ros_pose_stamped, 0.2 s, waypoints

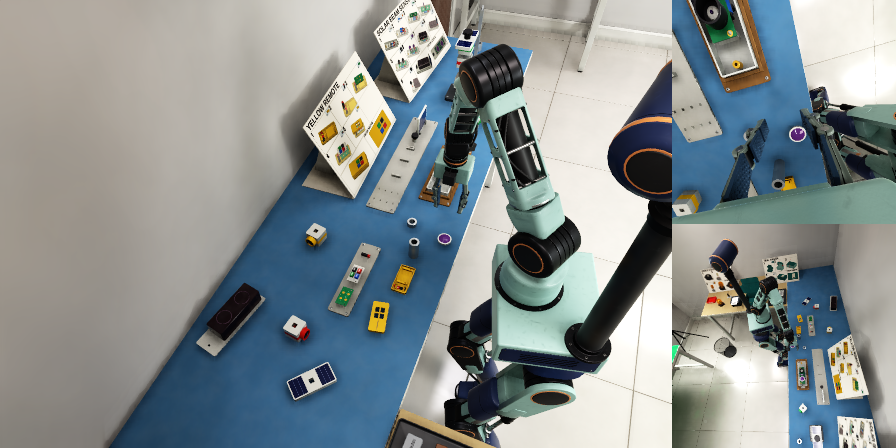R 213 -338 896, 0 -2 -100, -97 24 0, 58. Base. Camera 265 686 2036, 18 -61 -77, -98 -19 -8
pose: {position: {x: 0.2128, y: -0.3378, z: 0.8960}, orientation: {x: 0.615, y: -0.788, z: 0.007, w: 0.005}}
gripper: {position: 0.0582}
base: {forward: 0.0000, left: 0.0000, turn_left: 0.000}

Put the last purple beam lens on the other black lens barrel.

pose: {position: {x: 0.2130, y: -0.2920, z: 0.8850}, orientation: {x: 0.615, y: -0.788, z: 0.002, w: 0.003}}
